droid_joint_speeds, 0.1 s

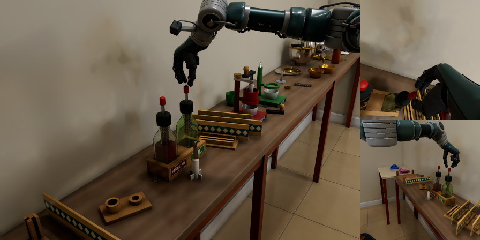R joints 122 102 -114 98 -123 72 -132, 414 -616 259, 0 -1 -100, 65 -76 1, 22, tips 15 28 124, 23 65 125, 6 65 125, -10 41 64, -22 40 58. Torso joints 710. Base. Camera 320 278 533, 12 -90 -41, -99 -11 -4

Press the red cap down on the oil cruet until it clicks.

[0.00, 0.00, 0.02, 0.00, 0.00, 0.01, -0.01, 0.77, 0.000, 0.000, 0.000, 0.000, 0.000, 0.000, 0.000, 0.000, 0.000, 0.000, -0.011, 0.011, 0.000, 0.000, 0.000, 0.000, 0.000, 0.000, 0.00]
